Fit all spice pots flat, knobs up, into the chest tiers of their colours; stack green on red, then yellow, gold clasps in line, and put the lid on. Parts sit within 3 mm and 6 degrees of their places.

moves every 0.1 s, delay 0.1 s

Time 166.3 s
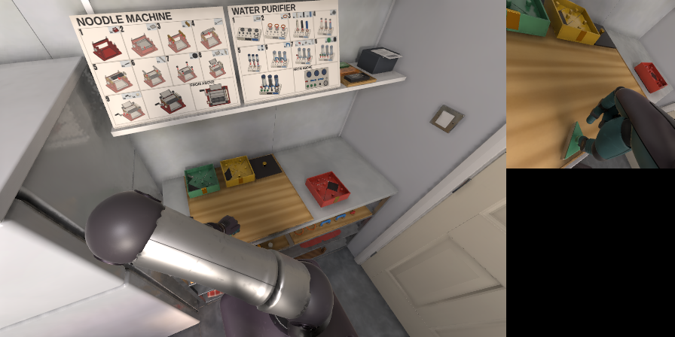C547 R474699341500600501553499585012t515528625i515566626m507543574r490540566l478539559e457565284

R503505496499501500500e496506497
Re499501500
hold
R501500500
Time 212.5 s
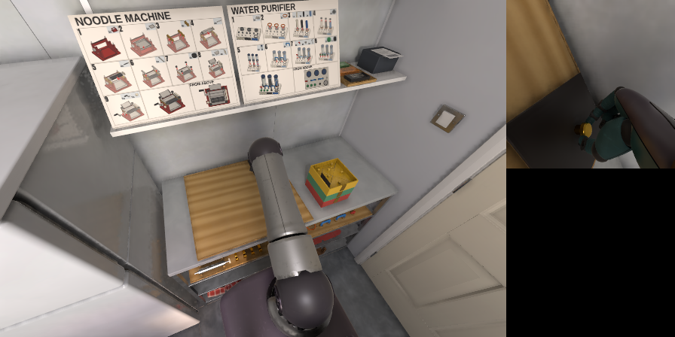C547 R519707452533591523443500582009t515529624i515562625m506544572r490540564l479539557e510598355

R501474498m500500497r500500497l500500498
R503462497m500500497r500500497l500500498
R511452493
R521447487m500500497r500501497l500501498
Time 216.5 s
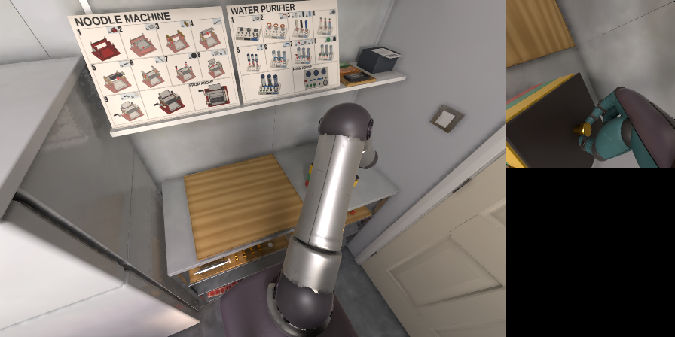C547 R599668407535590524444499583009t515529625i516562626m506545563r490542556l478542551e548560334

R498501498500500500500
R499500499499500502500
R499501499499500503500
R501502499499500503500
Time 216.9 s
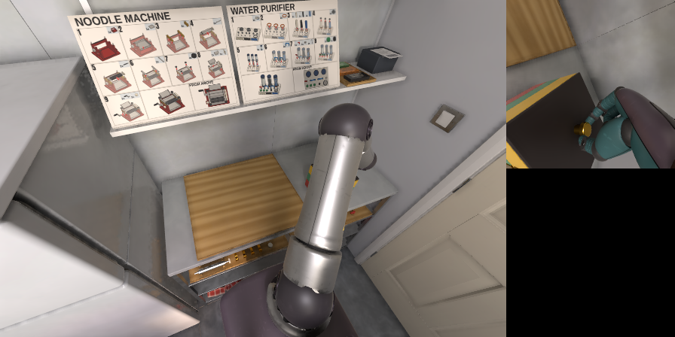C547 R599669407536590524444500583009t515529625i516562626m506545563r490542556l478542551e548560334

R501503499
hold
hold
hold
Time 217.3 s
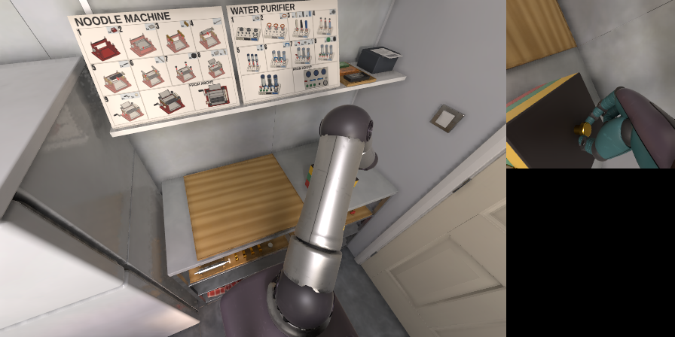C547 R599670407533591524444499583009t515529625i516562626m506545563r490542556l478542551e549561335

R499500499t501508498i500493498r500501500
Rt500503499i500498499
Rt500499500i500501500r500499500
Rt500497500i500503500r500499500
Rt500495500i500505500
R499500498t501485500i500516500m500498503r500500503l500499501
Rt501489500i500513500m500499504r500499504l501498505
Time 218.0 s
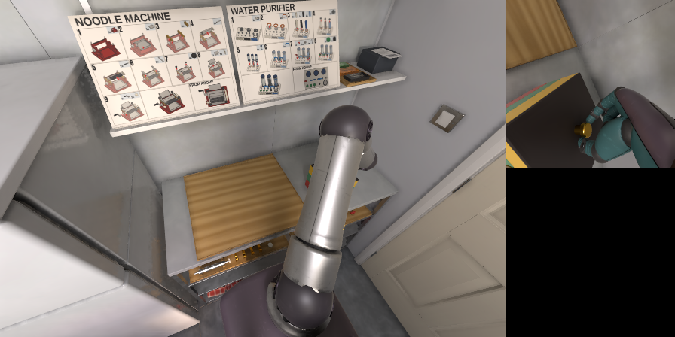C547 R599671407533591524444499583016t515525625i516566626m506545563r490542556l478542551e549562335

R500499498t500493500m500499509r500499507l500499504
R500494499m500500506l500499503
R500488499m500500506r500500504l500500502
R500477498
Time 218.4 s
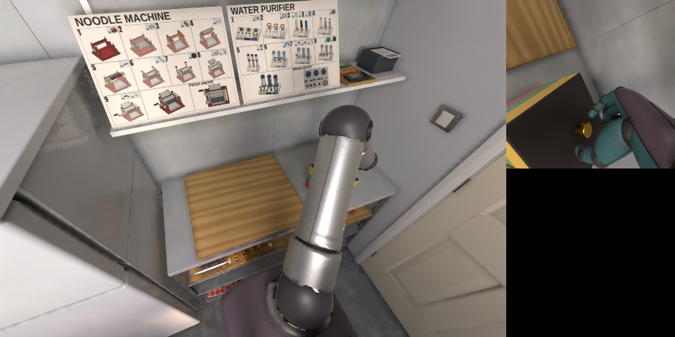C547 R599670407533591524444499583030t515515625i516578626m506543571r490540563l478540556e549561335

R500469497r500500502l500500502
R502465492m500500501
R504466485l500500502
R508470477l501499502
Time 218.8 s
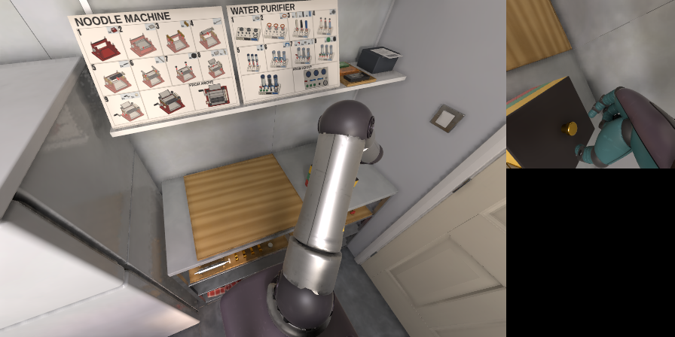C547 R599660406533591524444499583030t515515625i516578626m506543574r490541565l478540558e547557332

R510474470
R511477467
R511480467
R509484473
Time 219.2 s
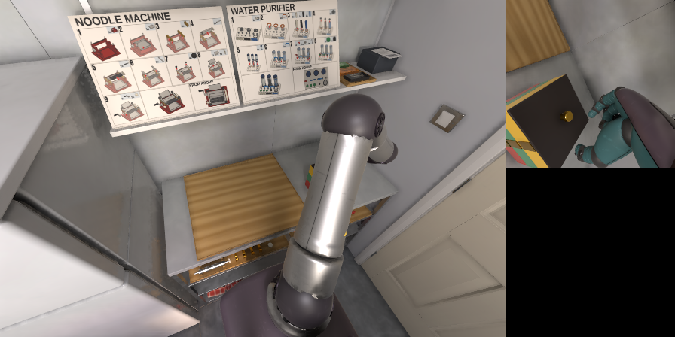C547 R603652396533591524444499583030t515515625i516578626m506543574r490540566l479539560e545551326

R507488481
R503493489
hold
hold
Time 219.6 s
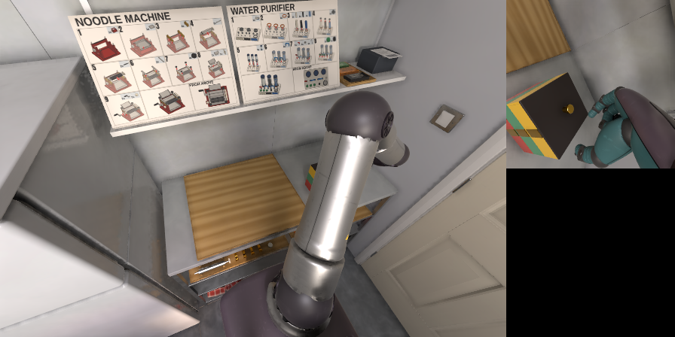C547 R605648391533591524444499583030t515515625i516578626m506543574r490540566l479539560e545547322

hold
hold
hold
hold
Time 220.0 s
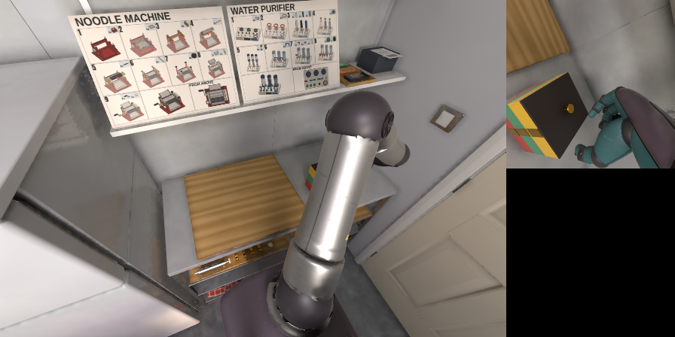C547 R605648390533591524444499583030t515515625i516578626m506543574r490540566l479539560e545547322

hold
hold
hold
hold
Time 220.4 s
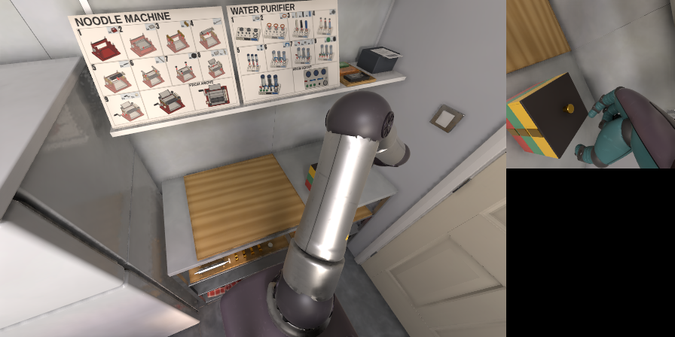C547 R605648390533591524444499583030t515515625i516578626m506543574r490540566l479539560e545547322

done
